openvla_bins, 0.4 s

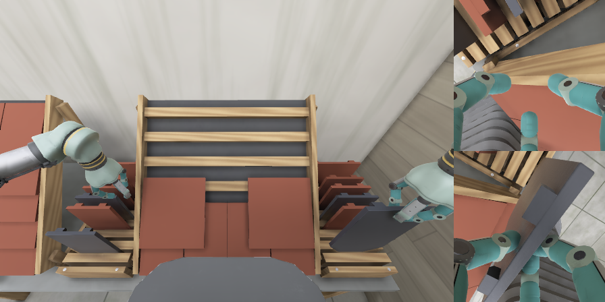R 412 150 381, 0 77 64, 0 64 -77, 4, tips 0 -18 146, 4 4 146, -6 4 145. L -373 142 567, 1 71 70, 0 -70 71, 42, tips 0 29 147, 25 -14 147, -25 -15 147. Base. Head 0 42. Camera 1541, 0 -74 -67

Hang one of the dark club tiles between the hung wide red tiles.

53 121 138 121 128 127 51 128 128 128 128 128 128 128 128 128 88 139 128 125 128 128 74 128 128 128 128 128 128 128 128 128 128 128 128 128 128
